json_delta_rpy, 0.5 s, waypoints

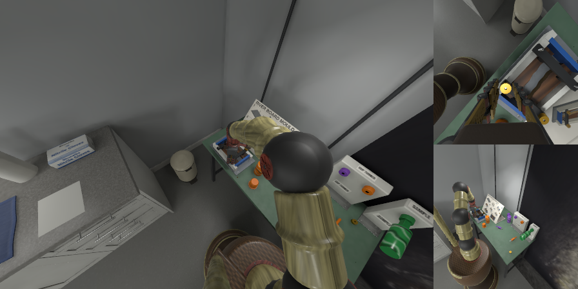R 394 460 89, 0 0 -100, 84 55 0, 34. Base. Camera 28 245 877, 41 37 -83, 67 -74 0

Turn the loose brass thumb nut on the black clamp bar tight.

{"arm": {"position": {"x": -0.2, "y": -0.3, "z": -0.8}, "rotation": {"roll": 0.0, "pitch": 0.3, "yaw": 69.6}}, "base": {"forward": -0.1, "left": 0.0, "turn_left": 0.0}}
